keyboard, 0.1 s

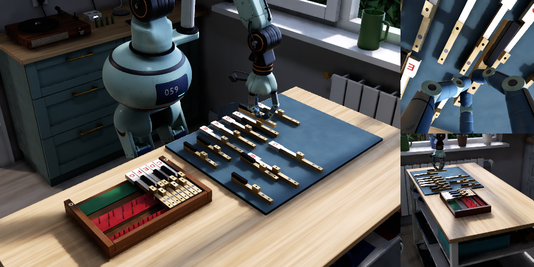R 179 731 1316, 0 100 4, 75 -3 66, 10, tips 0 -3 144, 16 6 146, -17 8 146. Base. Camera 837, -1 52 85, 100 1 0

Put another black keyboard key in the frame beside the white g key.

> a16 s16 x10
